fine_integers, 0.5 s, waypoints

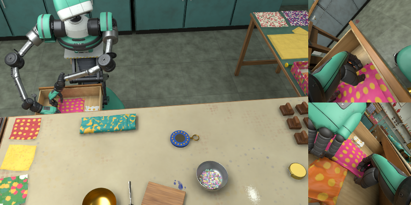R 505 -178 730, 7 19 -98, -10 98 18, 25, tips 15 27 124, 21 67 126, 4 66 125, -13 67 122, -27 68 109. L 357 -183 733, 7 18 -98, -2 98 18, 24, tips 15 -27 124, 21 -67 125, 4 -67 125, -13 -66 122, -28 -68 109. Base. Camera 1768 359 2270, -66 7 -75, 9 100 1
50490,-17793,72957,-1392,30447,2800,2486,1501,2677,12440,2077,6684,12571,411,6642,12524,-1261,6659,12159,-2717,6848,10928,35686,-18251,73264,-230,30592,2833,2431,1525,-2723,12414,2099,-6653,12525,415,-6657,12526,-1274,-6646,12185,-2767,-6836,10945,0,0,0

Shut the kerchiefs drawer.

50332,-19390,73279,-1387,30525,1300,2526,1480,2618,12421,2073,6679,12574,388,6599,12521,-1202,6711,12228,-2706,6864,10924,35277,-19908,73533,-185,30749,1278,2439,1482,-2671,12392,2089,-6748,12569,393,-6705,12519,-1270,-6638,12189,-2762,-6889,10954,-1,-12,-2
